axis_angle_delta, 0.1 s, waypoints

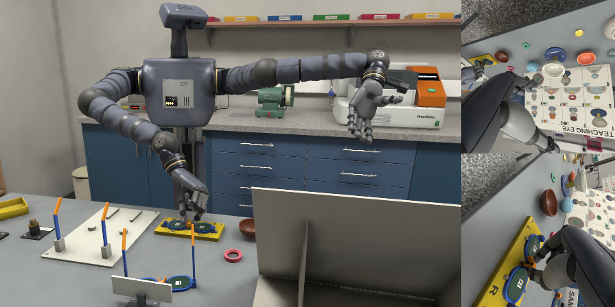R 654 112 37, 49 -14 -86, 21 98 -4, 2, tips 15 33 125, 16 58 126, 7 43 71, -10 41 63, -21 40 57. L 639 586 308, 99 -2 -15, 14 47 87, 96, tips 15 12 123, 21 -106 124, 4 -106 125, -13 -107 122, -28 -104 102. Base. Camera 1429 229 462, -96 -1 -29, -2 100 0

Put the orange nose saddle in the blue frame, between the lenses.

right position: 0.0 0.0 0.0; rotation: 0.92 -0.21 -0.34 0.2; gripper: 0.1; thumb: 0.0 0.0 0.0; index: 0.0 0.0 0.0; middle: 0.0 0.0 0.0; ring: 0.0 -0.1 0.0; little: 0.0 -0.1 0.1
left position: 0.0 -0.1 0.0
base: 0.0 0.0 0.0
